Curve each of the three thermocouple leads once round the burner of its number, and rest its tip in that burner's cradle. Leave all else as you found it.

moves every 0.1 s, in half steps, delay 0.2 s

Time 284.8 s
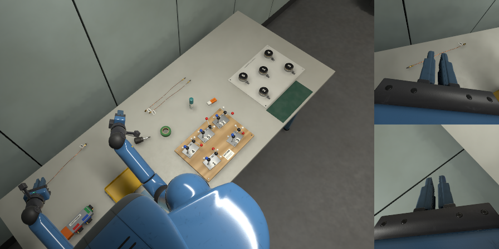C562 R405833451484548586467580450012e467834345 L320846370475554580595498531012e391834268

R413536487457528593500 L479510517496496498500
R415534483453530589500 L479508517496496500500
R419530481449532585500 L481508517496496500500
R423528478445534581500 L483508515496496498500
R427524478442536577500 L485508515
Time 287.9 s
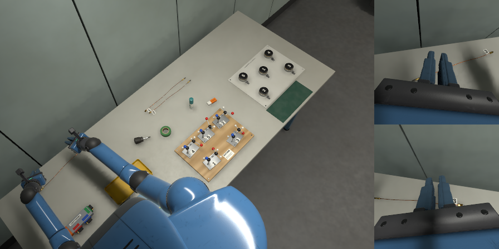C562 R335866429423553535542500591012e442822359 L303866386467564569590500543012e376827287

R500538500e500540500 L502536498e500540500
R500536500e500540500 L500538498e500540500
R500536500e500540500 L500538500e500538500
R500538500e500540500 L500538500e500538502
R500538500e500540500 L500538500e500540500
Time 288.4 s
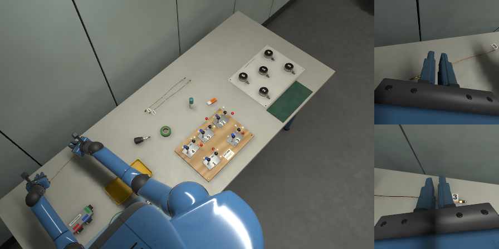C562 R335878429423553535542500591012e442836359 L303878386467564569590500543012e376840287

R500540500e500542500 L500540500e500540500
R500538500e500542500 L500538500e500540500
R500530500e502544498 L500530500e500540500
R502516500e502534498 L500516500e500530500
R502506498
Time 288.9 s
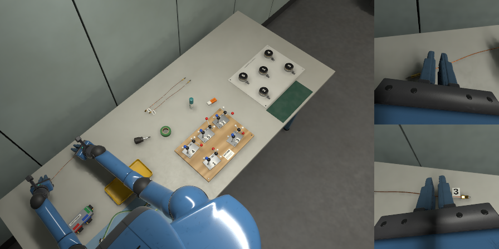C562 R335888429423553535542500591012e442845359 L303888386467564569590500543012e376849287

hold
L502500498
R500500500
hold
R500502502 L500504502
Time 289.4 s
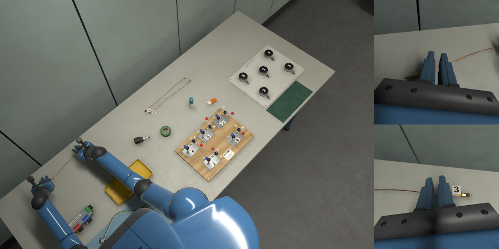C562 R335890429423553535542500591012e442849358 L303890386467564569590500543012e376853287

R498510504 L498510504
R496516506 L496514506
R496518508 L494518508
R496520506 L494520508
R498518502498500498500 L498520504498500498500
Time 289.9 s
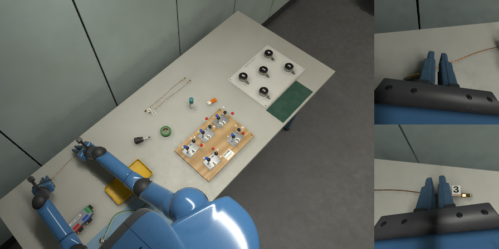C562 R334892429423553535542500591012e441847360 L303892387467564569590500543012e376852287

R504514496496500492500 L504514498496500498500
R513508485493500482500 L512506491492500496500
R521504477491500478500 L517502483488500495500
R528504472491500478500 L521500479488500493500
R530502470493500484500 L523500479488500493500
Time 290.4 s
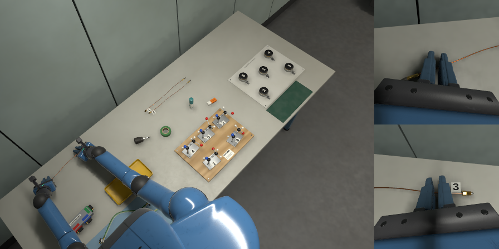C562 R335896429427559534542500591012e439845361 L303897388468567567590500543012e375850289

R532502468498500494500 L523502477488500495500
R534502466502500504500 L525500477492500496500
R534502466502500508500 L527498476
R534500464502500508500 L527500474500500500500
R536500464 L525500475504500502500
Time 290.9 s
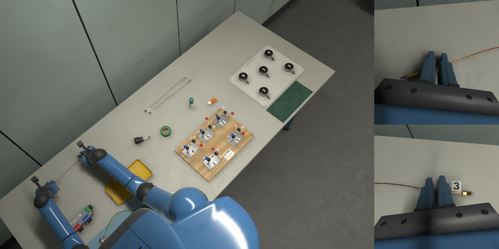C562 R343897421433567531542499591012e446855354 L309897382472575560590500543012e378854287

R534502464500500498500 L525500475506500504500
R528502470496498492500 L523500477
R523500477493498488500 L517498483500500500500
R513496487 L510496491
R504488496500498498527 L504488498498502500528
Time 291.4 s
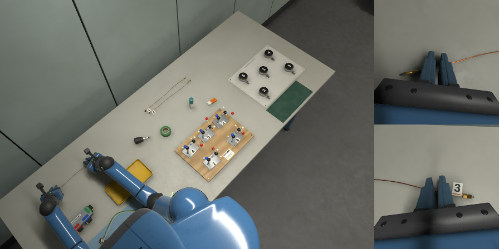C562 R352897412432566531542500591012e456864346 L316897375471573562590500543012e385863279

R500476504502494502500 L500478498496508502500
R502472508504484504500 L498476496490520507500
R511480509504466504500 L496484492477540511500
R517488513504452502500 L495492488463554514500
R519492515504448500500 L495496486459560516500
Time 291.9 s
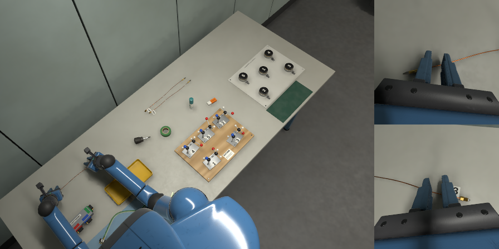C562 R354893411432568527536499593030e457865346 L317893373474575561593504536029e385862279

R521492513504448498500 L495498486457562516500
R523490511504446498500 L493496484457562516500
R523488511506446500500 L493494482457562516500
R525490513506448500500 L493494480457562516500
R525494511504452500500 L493496482461556514500
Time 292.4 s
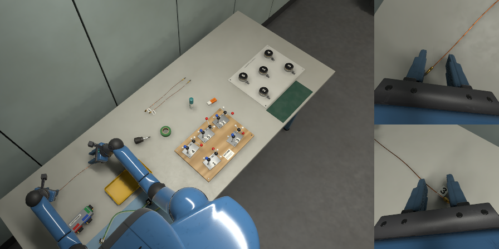C562 R360890414426567495489495599039e457859359 L315892369489592538595521476040e375850289

R519500509502462500500 L493502488469542512500
R512504505502476500500 L496504492480528507500
R506502502502488500500 L498502496490512503500
hold
hold
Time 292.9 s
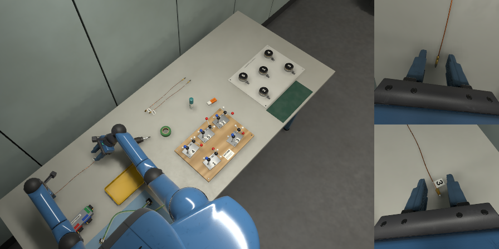C562 R365889417433568470452491587039e453847371 L314892366490599512571516431040e371839297

L500500498
R500502500500500498478 L500502498502500500477
R500506498 L500506498
R498510498500498500500 L500510498
R500512496 L500510500
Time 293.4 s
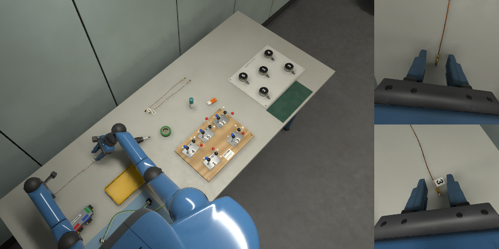C562 R365890417434568469450491586039e453846372 L313892365490599511570515430040e371839298

R500508498500496500500 L502510500
R500510498 L502510498500500502500
R498510498500498500500 L502510498
R500510496500498500500 L500510500
R500506498 L500510500
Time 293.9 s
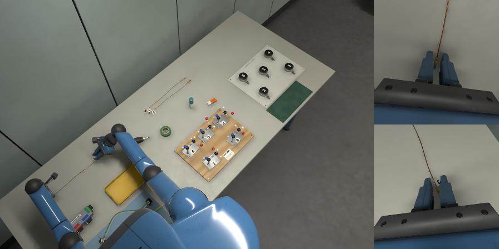C562 R365892417435568467448492585017e452845373 L314895365489599511570516430017e371840297

R500508500 L500508498
R500508500 L500508498
R500508500 L500510500
R500508500 L500510500
R500508500 L502508500
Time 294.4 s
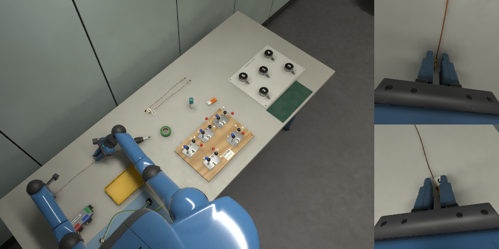C562 R365895416435568466447492585017e451844373 L314898365489599511570516430017e371840297

R500498500 L500500500
hold
L500500500
hold
hold
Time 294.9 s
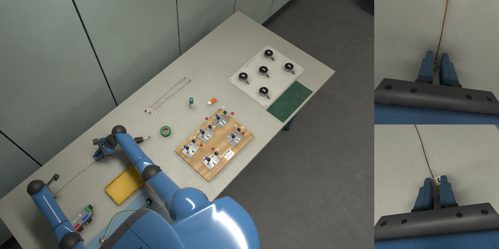C562 R365896416435568466447492585017e451844374 L314899365489599511570516430017e371840297

hold
R500500500
R500502500500500500483 L500502500500500500483
R500504500
R500504500 L500504500
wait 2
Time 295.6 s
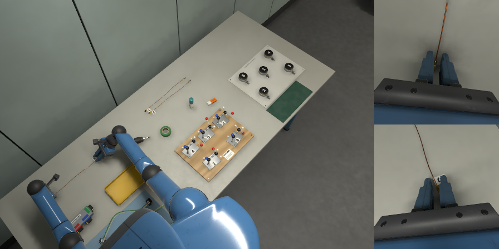C562 R365896416435568466447491585008e451843374 L314899365489599511570516430006e371840297

hold
hold
R500498500 L500498500
R500486500e500482500 L500484500e500482500
R500466500e500464500 L500466500e498462500
R500452500e500456500 L500452500e498454500
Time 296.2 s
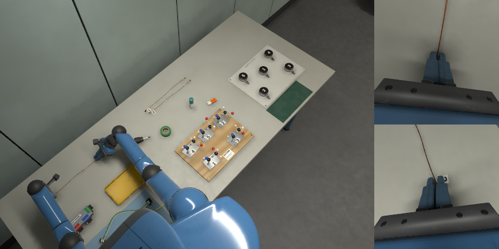C562 R365896416435568466447492585007e451843374 L314899365489599511570516430005e371840297

R502444498e502462498 L502446498e500458500
R502450498e502462498 L500450498e500460500
R500458500e500460500 L500456500e500458500
R498462500e500458500 L500462500e500460500
R500460500e500458500 L500462500e500460500
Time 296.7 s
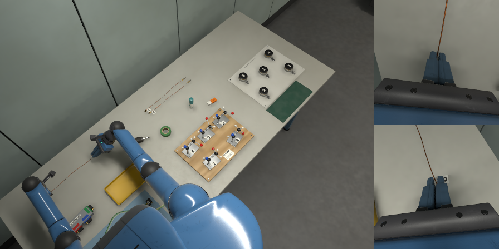C562 R365883416435568466447492585007e451833373 L314886365489599511570516430005e371829297

R500456500e500458500 L500458500e500458500
R500456500e500460500 L502456500e500458500
R500464500e500458500 L502464500e500460500
R502478500e498462502 L500478500e500464500
R500490500e500480502 L500490500
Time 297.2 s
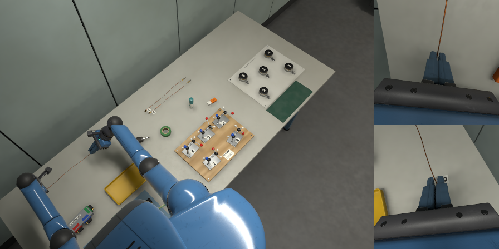C562 R365872416435568466447491585007e451821374 L314874365489599511570516430005e371817297

hold
hold
hold
hold
hold
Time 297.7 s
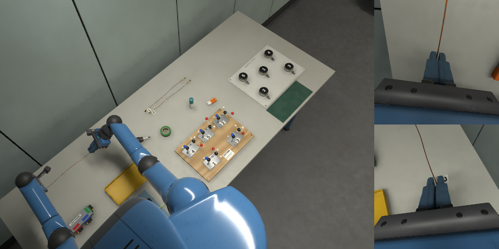C562 R365870417435568466447492585007e451816374 L313873365489599511570516430005e371813297

R506496498506498502500 L506496498502500502500
R512494495512498503500 L510492497506500506500
R520488493520496505500 L520488495511500509500
R530480492528494506500 L532482494515500513500
R543474488535492510500 L544476492519500519500
R551470487539492514500 L551470489523500525500
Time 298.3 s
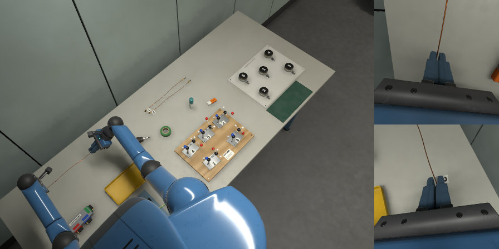C562 R367869416434570471446483582007e454823369 L316871365485598516569522431005e375820294

R557468487539490516500 L557466489526500527500
R559466487539490516500 L560464491528500526500
R555468489535492516500 L556466491526500527500
R550472491529492516500 L550470493523500523500
R534480494521494513500 L536478496517500517500
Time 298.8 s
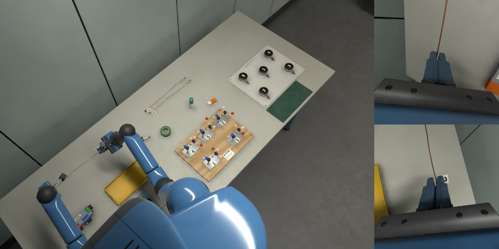C562 R381861412427568491444449565007e469840354 L330863362464586536561551439005e393839278

R520488495512496507500 L522488499511500511500
R508494498 L508496500
hold
R500500500500500500500 L500500502
R500500500
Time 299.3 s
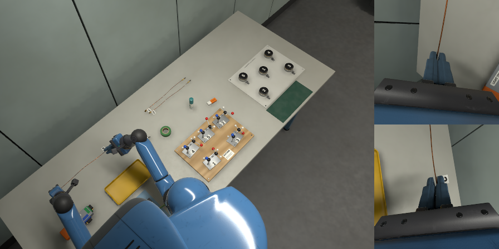C562 R390856411421562499447433553007e476845347 L338858360453574547553567447005e402845269

hold
hold
L502498500
L502498500
hold
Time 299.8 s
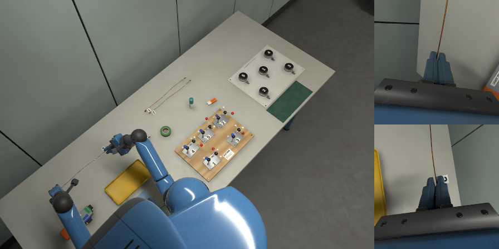C562 R390856411421562499447433553007e476845347 L338858361453575547553567447005e402845269

hold
B500499500
B499496500
B499492500
B498488500
B497483500
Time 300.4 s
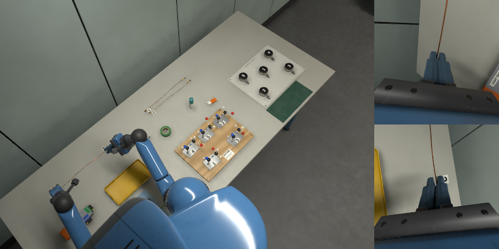C562 R390856411421562499447433553007e477845347 L339858361453575547553567447005e403845270

B496479500
B496475500
B495472499
B495468499
B494465500
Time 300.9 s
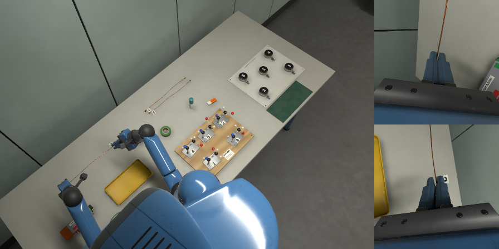C562 R400856418421562499447433553007e485845353 L348858368453575547553567447005e411845276

B494461500
B493458500
B493455500
B492453499
B491450499
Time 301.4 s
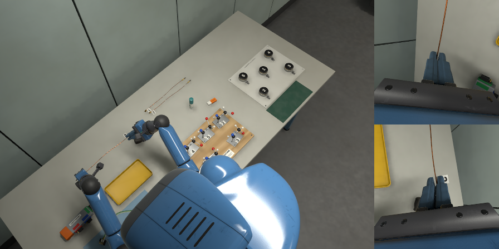C562 R417856431421562499447433553007e502845365 L366858381453575547553567447005e428845288

B491448500
B491447500
B491446499
B491444499
B491442500
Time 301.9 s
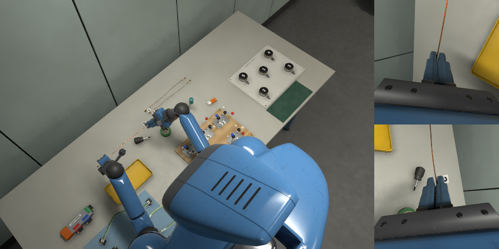C562 R441856448421562500448433553007e525845382 L390857398453575547553567447005e451845304

B490442500
B490442499
B490442499
B490443500
B490443500
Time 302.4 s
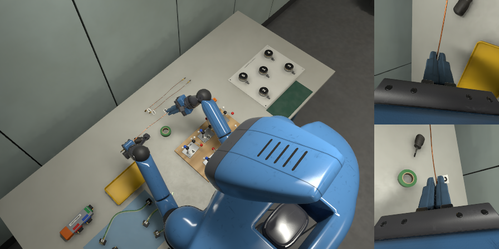C562 R468856467421562500448433553007e551845401 L416857417453575547552567447005e477845323

B491444499
B491446499
B491447500
B491449500
B492451500
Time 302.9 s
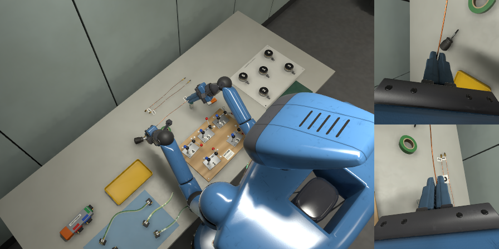C562 R494856486421562500448433553007e577845419 L442857436453575547552567447005e503845342

B493454499
B493456499
B493459500
B493462500
B494466500
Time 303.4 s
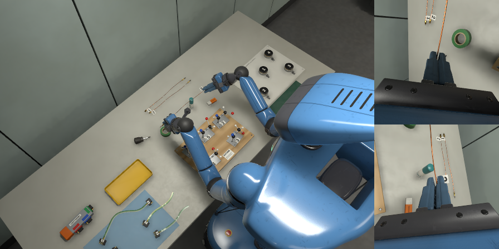C562 R516856501421562500448433553007e599845435 L464857451453575548552567447005e525845358

B495469500
B496473500
B496477499
B497481499
B498485500
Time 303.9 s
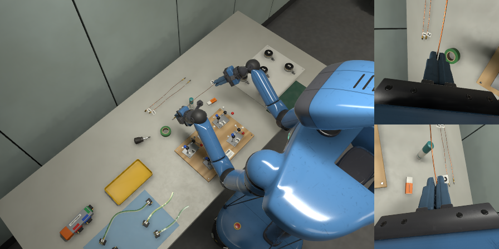C562 R530856511421561500448433553007e615845446 L478857462453575548552567447005e540845369

B498489500
B498493500
hold
B500498500
B499494500
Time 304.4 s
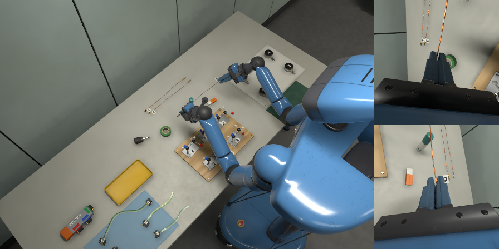C562 R536856515421561500448433553007e621845450 L484857465453575548552567447005e547845373

B498490500
B498486500
B498481500
B496477500
B495474500
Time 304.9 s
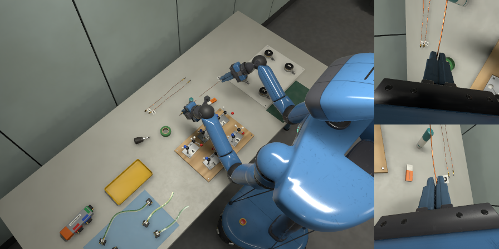C562 R541856519421562500448433553007e626845454 L489857469453575548552567447005e552845377

B495470500
B495466500
B494463500
B494460500
B493457500
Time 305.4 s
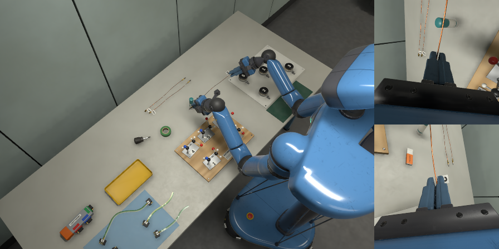C562 R553856527421562500448433553007e637845462 L501858478453575548552567447005e563845385

B492455500
B492452500
B492450500
B491448500
B491446500
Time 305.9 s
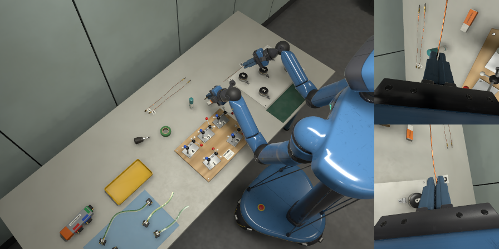C562 R574856542421562500448433553007e657845476 L522857493453575548552567447005e583845399

B491444500
B491443500
B491443500
B491443500
B490442500
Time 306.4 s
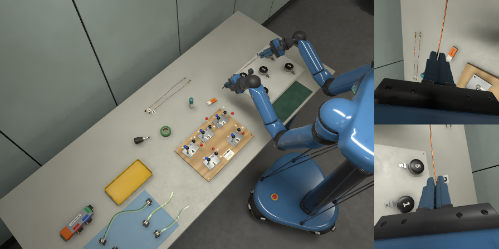C562 R599856561421562500448433553007e682845494 L547857511453575548552567447005e608845417

B490442500
B491443500
B491444499
B491444500
B491446500
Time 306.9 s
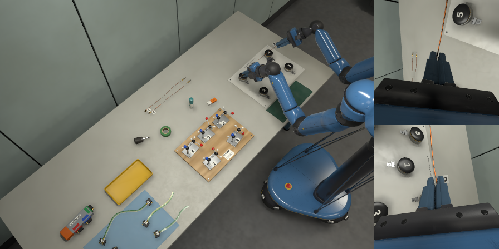C562 R626856579421562500448433553007e709845512 L574857530453574548552567447005e634845436

B491448500
B492450500
B492451500
B492454500
B493457500
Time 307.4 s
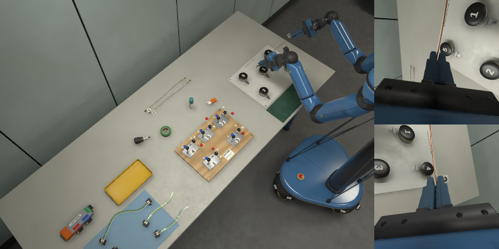C562 R650856597421562500448433553007e733845530 L598857547453574548552567447005e659845453

B494460500
B494463500
B494466500
B495470500
B496474500
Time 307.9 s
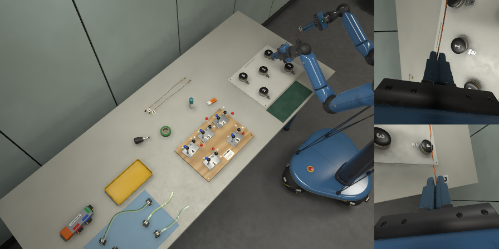C562 R669856610421562500448433553007e753845544 L617857560453575548552567447005e678845467

B497478500
B497481500
B497485500
B498489500
B499494500
